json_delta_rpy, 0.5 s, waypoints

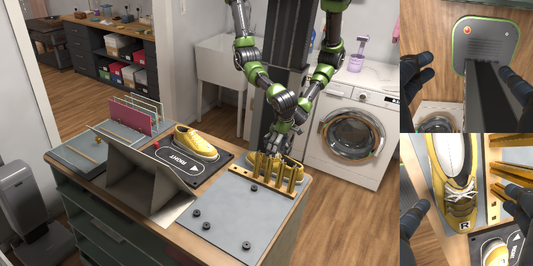R 396 220 983, 27 -2 -96, 96 -5 27, 96, tips 0 -57 146, 12 56 147, -12 56 147. L 186 142 827, 0 0 -100, 0 -100 0, 83, tips 0 51 145, 12 -49 147, -12 -50 146. Base. Camera 1414 562 1748, -67 -49 -55, -59 81 0

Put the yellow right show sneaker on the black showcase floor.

{"right": {"position": {"x": 0.5, "y": 0.6, "z": -61.2}, "rotation": {"roll": 0.0, "pitch": 0.5, "yaw": -0.4}, "grip": 0.77, "thumb": {"thumb_x": 0.0, "thumb_y": 0.4, "thumb_z": -0.1}, "index": {"index_x": 0.0, "index_y": 0.4, "index_z": 0.0}, "middle": {"middle_x": 0.0, "middle_y": 0.4, "middle_z": 0.0}}, "left": {"position": {"x": 0.0, "y": -0.1, "z": 0.0}, "rotation": {"roll": 0.1, "pitch": -0.1, "yaw": 0.0}, "thumb": {"thumb_x": 0.0, "thumb_y": 0.3, "thumb_z": 0.0}, "index": {"index_x": 0.0, "index_y": 0.1, "index_z": -0.1}, "middle": {"middle_x": 0.0, "middle_y": -0.1, "middle_z": -0.2}}}
